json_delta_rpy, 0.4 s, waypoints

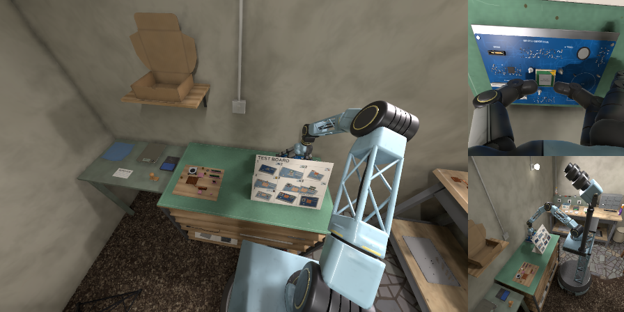R 841 -30 878, 0 1 -100, -11 99 1, 27, tips 0 -27 158, 30 125 157, 0 24 160, -30 124 158. Base. Head 15 48. Camera 17 224 1741, 65 17 -74, 26 -97 0

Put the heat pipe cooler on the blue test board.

{"arm": {"position": {"x": -0.5, "y": -0.7, "z": 28.0}, "rotation": {"roll": 0.1, "pitch": 0.1, "yaw": 0.1}, "thumb": {"thumb_x": 0.0, "thumb_y": 1.0, "thumb_z": 0.0}, "index": {"index_x": 0.0, "index_y": -0.2, "index_z": 0.4}, "middle": {"middle_x": 0.0, "middle_y": 0.6, "middle_z": -0.1}, "ring": {"ring_x": 0.0, "ring_y": 0.9, "ring_z": -1.2}}, "base": {"forward": 0.4, "left": 0.0, "turn_left": 0.1}}
